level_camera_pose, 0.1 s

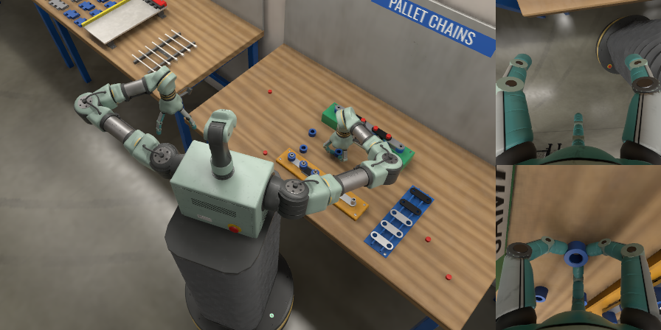R 331 1462 1039, 0 100 0, -70 0 -71, 29, tips 0 -26 134, 17 10 134, -19 11 134. L -345 1285 1096, 0 100 0, 94 0 -35, 142, tips 0 82 147, 71 -41 147, -71 -41 147. Base. Camera 2294, -3 83 56, 100 4 0
R583865510500600500430500429029t500500500i500500500m500500500 L414821524500600500594500465142t500500500i500500500m500500500 B500500500

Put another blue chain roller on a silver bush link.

R584860502500600501430500429012t500514491i481489484m519489485
